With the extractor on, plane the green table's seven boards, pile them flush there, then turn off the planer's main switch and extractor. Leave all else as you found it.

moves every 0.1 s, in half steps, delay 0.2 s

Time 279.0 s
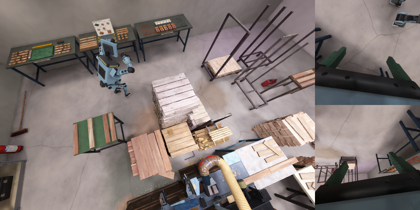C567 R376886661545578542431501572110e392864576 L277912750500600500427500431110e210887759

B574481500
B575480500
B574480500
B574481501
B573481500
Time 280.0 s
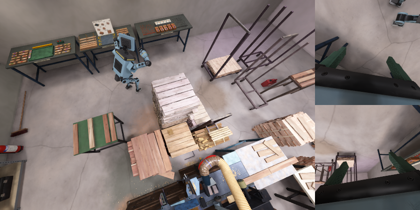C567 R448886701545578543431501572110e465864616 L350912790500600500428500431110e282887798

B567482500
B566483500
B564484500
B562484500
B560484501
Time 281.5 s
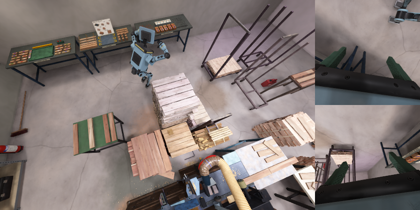C567 R532886748545579543430501572110e548864662 L434912836500600500428500431110e365887843

B531492500
B528493500
B524494500
B521494500
B518495500
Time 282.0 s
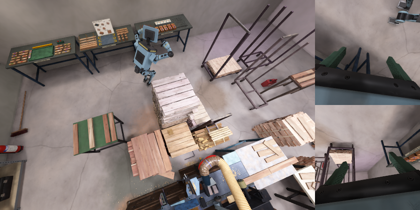C567 R548886756545579543430501572110e562864670 L449912844500600500428500431110e379887851

B515496501
B511497500
B507498500
B504499500
hold
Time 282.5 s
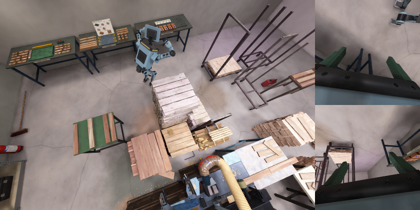C567 R556886760545579543430501572110e569864674 L457912849500600499428500431110e386887855

hold
hold
hold
hold
hold
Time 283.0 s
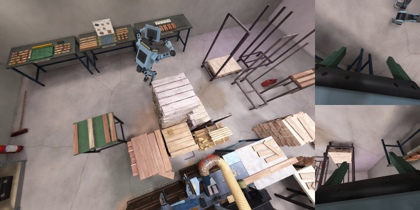C567 R556886760545579543430501572110e569864674 L457912849500600500428500431110e386887855

hold
B501500499
B504499497
B508498494
B512498491
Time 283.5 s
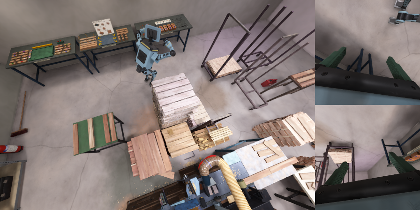C567 R556886760545578543431501572110e570864674 L457912849500600500428500431110e387887855

B516497488
B520496485
B523496483
B527495480
B531494477
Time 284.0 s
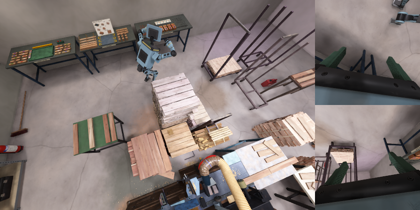C567 R565886759547578541434501575110e575864672 L470912852500600500425500434110e402887862

B534493474
B538493471
B541492469
B544491466
B547490464
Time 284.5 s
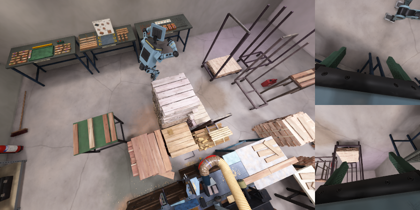C567 R584886756550578536441501581110e587864668 L499912858500600500419500442110e434887875

B550489462
B553489460
B556488458
B559487456
B561487454
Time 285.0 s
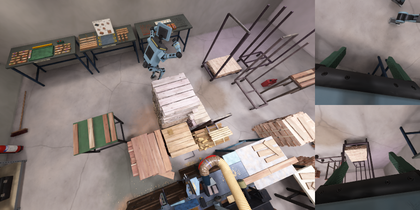C567 R613886748555578529453501588110e603864661 L542912861500600500411500454110e482887887

B563486452
B565486450
B567485449
B568485448
B569484447
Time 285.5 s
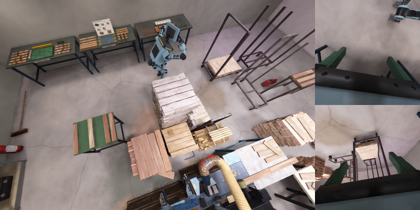C567 R646886733559578518470501595110e622864648 L597912856500600500405500470110e543887893

B571484446
B573484445
B573484444
B574483443
B575483443
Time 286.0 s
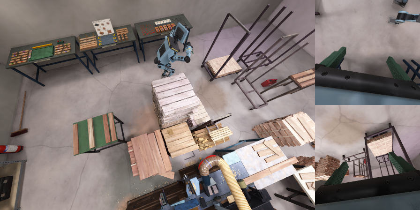C567 R681886708562578506490501599110e639864630 L657912839500600500400500490110e612887886

B575483443
B574483444
B574483443
B574483444
B574483444
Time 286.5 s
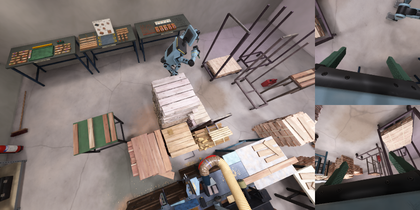C567 R710886675561579493511501599110e653864607 L715912808500600500401500512110e681887863

B573484445
B572484445
B571484446
B570484447
B568485448
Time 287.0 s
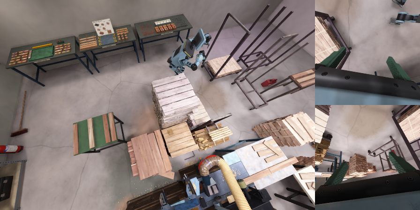C567 R732886638559578480532501595110e661864583 L764912766500600500405500532110e742887828

B566485450
B564486451
B562486453
B560487454
B557488456
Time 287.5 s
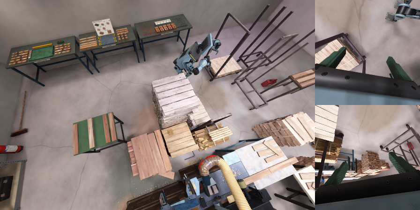C567 R744886600554579469549501587110e665864560 L801912720499600500413500550110e790887785

B555489458
B552489460
B550489462
B546490465
B544491467
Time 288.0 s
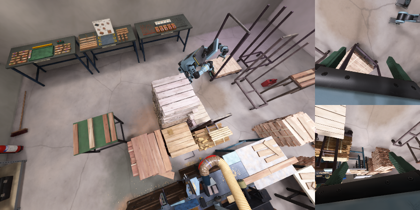C567 R749886567548579461562501578110e664864541 L824912676499600500422500563110e823887744

B540492470
B537493472
B533494475
B529494478
B526495481
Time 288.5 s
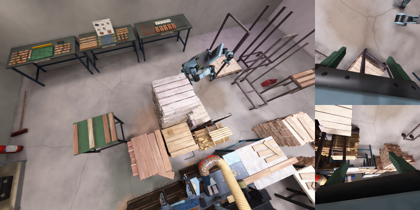C567 R749886543543579456571501570110e662864528 L836912643499600500430500571110e842887711

B522496483
B518497486
B515497489
B511498492
B507499495
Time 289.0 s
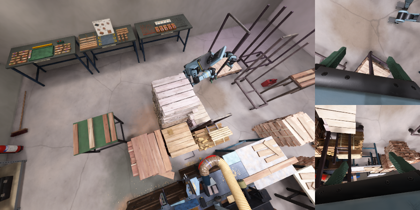C567 R748886530540579453575501566110e660864521 L841912623499600500435500576110e851887693

hold
hold
hold
hold
hold
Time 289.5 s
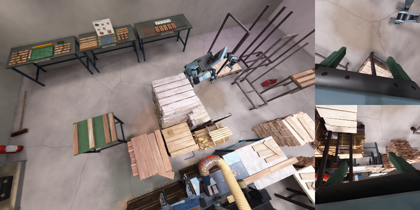C567 R747886527540579452576501565110e660864519 L842912620500600500436500577110e853887690

hold
hold
hold
hold
hold
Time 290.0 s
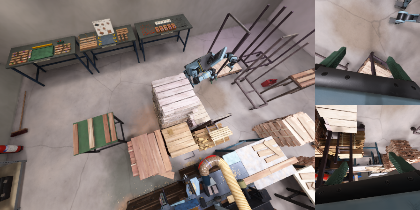C567 R747886527540579452576501565110e660864519 L842912620500600500436500577110e853887690

B502502500
B506505500
B511507500
B516510499
B520513499
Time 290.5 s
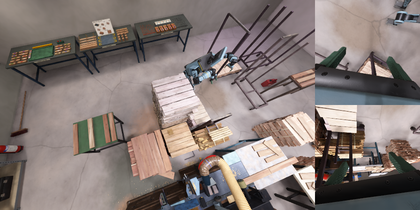C567 R749886527540578452576501565110e663864519 L843912620500600500436500577110e855887690

B524516499
B527518499
B531520499
B535522499
B538525499
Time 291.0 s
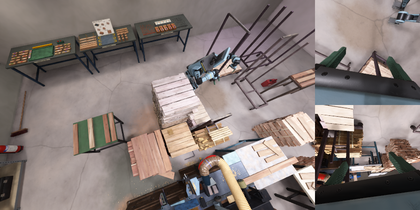C567 R763886522540578452576501564110e677864514 L858912615500600500436500577110e871887684

B542528499
B545529498
B547531498
B549533498
B552534499
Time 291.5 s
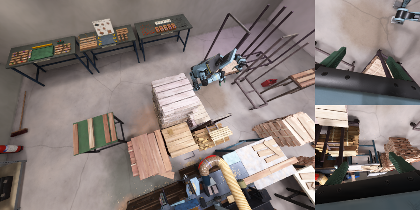C567 R787886514539578452577501564110e703864506 L883912606500600500436500577110e897887675

B555535498
B556536498
B558538498
B559539498
B559539498
